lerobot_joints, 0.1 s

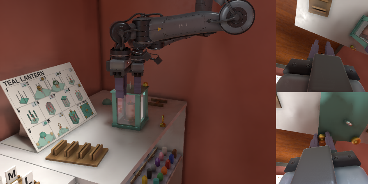R joints -2 3 -59 91 11 -87 26, 241 60 189, 1 0 -100, 38 -93 0, 24. L joints -38 -5 4 125 27 -87 -21, 202 290 244, 0 0 -100, 22 -98 0, 24. Torso joints 786. Base. Camera -208 1074 522, 39 -87 -30, -91 -40 0
{"right_j1.pos": -2.4, "right_j2.pos": 3.4, "right_j3.pos": -58.8, "right_j4.pos": 91.0, "right_j5.pos": 10.8, "right_j6.pos": -86.6, "right_j7.pos": 26.1, "right_grip.pos": 25, "left_j1.pos": -37.9, "left_j2.pos": -5.1, "left_j3.pos": 3.9, "left_j4.pos": 125.2, "left_j5.pos": 27.2, "left_j6.pos": -86.7, "left_j7.pos": -20.7, "left_grip.pos": 25, "t1.pos": 785.8, "forward.pos": 0.0, "left.pos": 0.0, "turn_left.pos": 0.0}

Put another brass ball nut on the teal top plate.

{"right_j1.pos": -2.8, "right_j2.pos": 2.2, "right_j3.pos": -60.8, "right_j4.pos": 90.1, "right_j5.pos": 24.9, "right_j6.pos": -86.8, "right_j7.pos": 42.9, "right_grip.pos": 15, "left_j1.pos": -38.0, "left_j2.pos": -5.1, "left_j3.pos": 3.9, "left_j4.pos": 125.3, "left_j5.pos": 27.2, "left_j6.pos": -86.7, "left_j7.pos": -20.7, "left_grip.pos": 25, "t1.pos": 785.7, "forward.pos": 0.1, "left.pos": 0.1, "turn_left.pos": 0.0}
